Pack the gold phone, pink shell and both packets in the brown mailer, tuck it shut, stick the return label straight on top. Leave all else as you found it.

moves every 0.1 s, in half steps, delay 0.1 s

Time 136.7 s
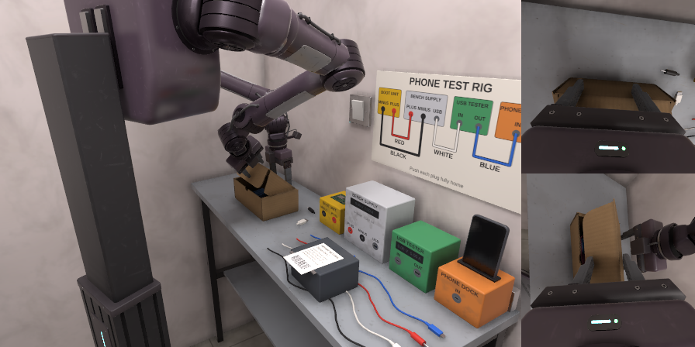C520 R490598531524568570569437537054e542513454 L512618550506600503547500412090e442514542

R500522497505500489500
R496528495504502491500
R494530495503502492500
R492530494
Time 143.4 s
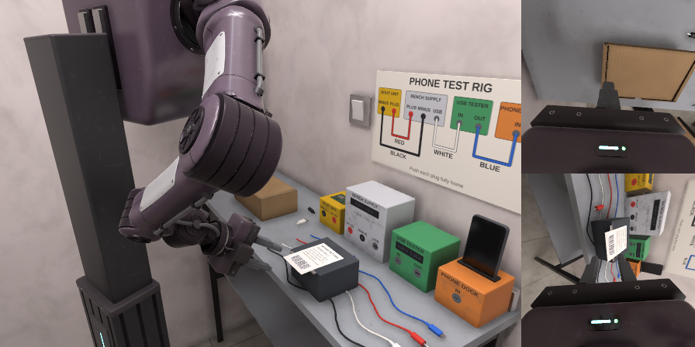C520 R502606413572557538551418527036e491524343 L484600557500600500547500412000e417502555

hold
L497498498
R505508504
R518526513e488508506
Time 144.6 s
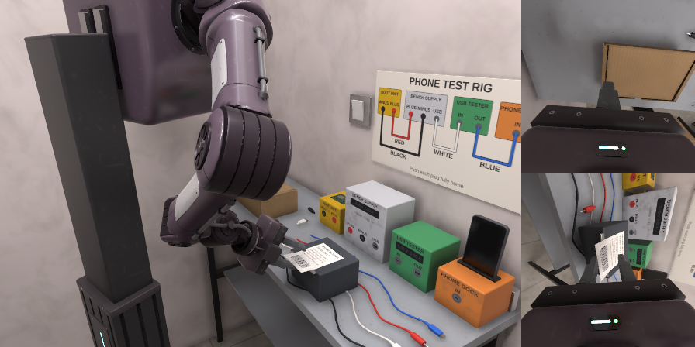C520 R516611421572558538551418526036e493527345 L484600557500600500547500412000e416502555

hold
hold
R498500499501500498464
hold
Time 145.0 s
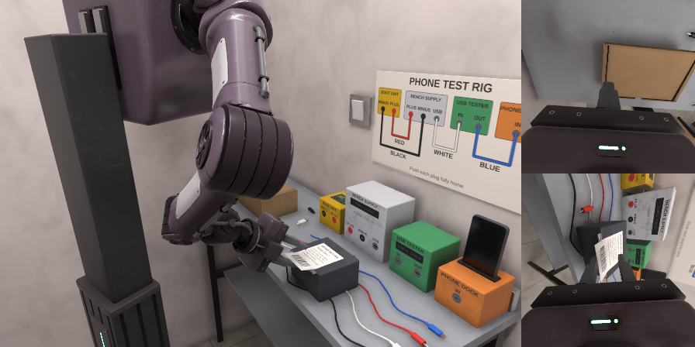C520 R516611421573557538551418526036e494527345 L484600557500600500547500412000e416502555

hold
hold
hold
hold
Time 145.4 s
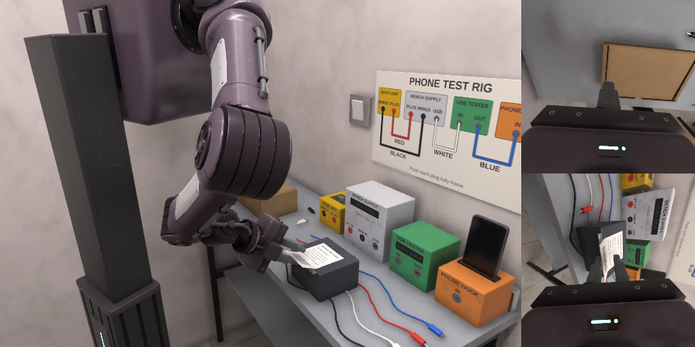C520 R516611421573557538551418526013e494527345 L484600557500600500547500412000e416502555

hold
R501498498500500500500
hold
hold
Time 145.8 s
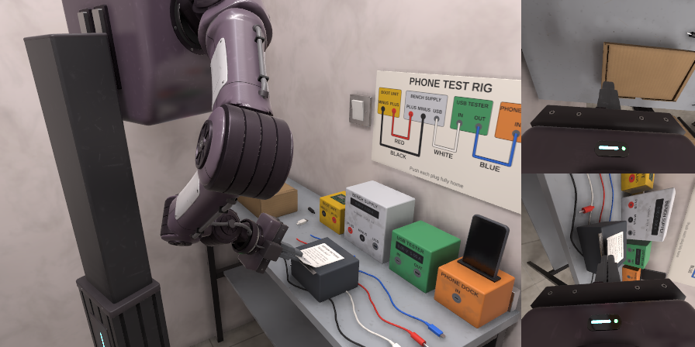C520 R516611421572557538551418527000e494527345 L484600557500600500547500412000e416502555

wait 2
R501480498
R501460498
R500450497
R496444499
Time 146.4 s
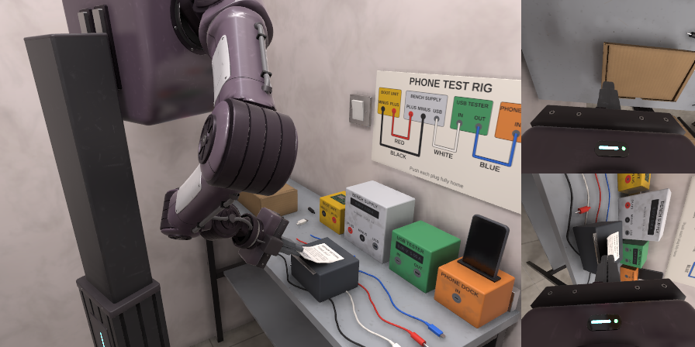C520 R516607421572557538551418526000e495524343 L484600557500600500547500412000e416502555

R493436510501496498500
R493434527501488498500
R489458562500476500500
R486484594500464500500
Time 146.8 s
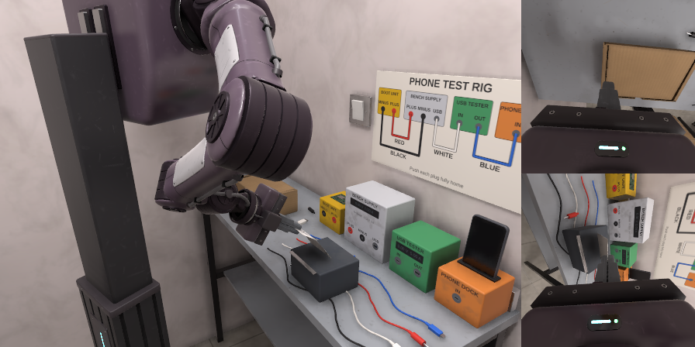C520 R515593424571557541550418528000e499519341 L484600557500600500547500412000e416502555

R485494608501458498500
R483496611501456498500
R480496609500456500500
R481496607500456500500
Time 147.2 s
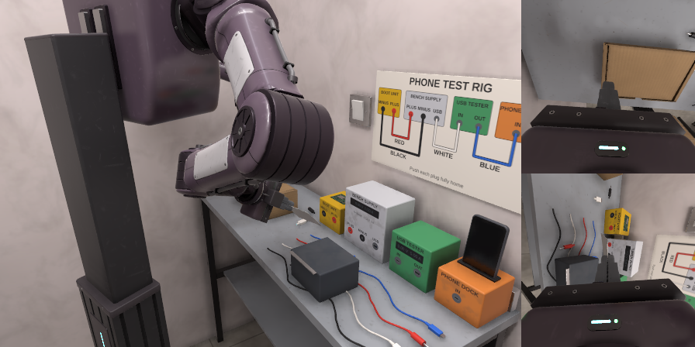C520 R512591447556557560539418541000e505524345 L484600557500600500547500412000e416502555

R482496606500456500500
R480496605500456500500
R479496606500456500500
R479498606500456500500
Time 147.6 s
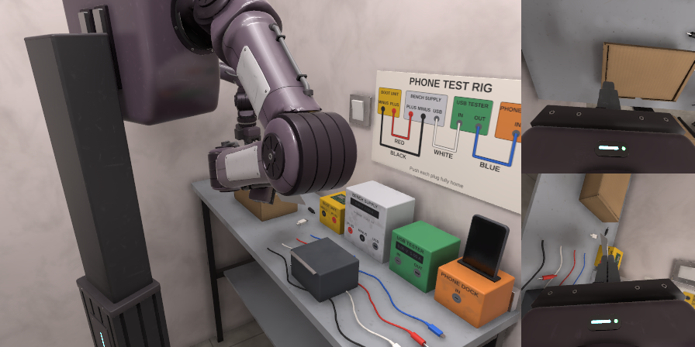C520 R508590471534557575523418552000e513530352 L484600557500600500547500412000e416502555

R480496605500456503500
R481496603499456502500
R481498600500456500500
R481496600500456500500
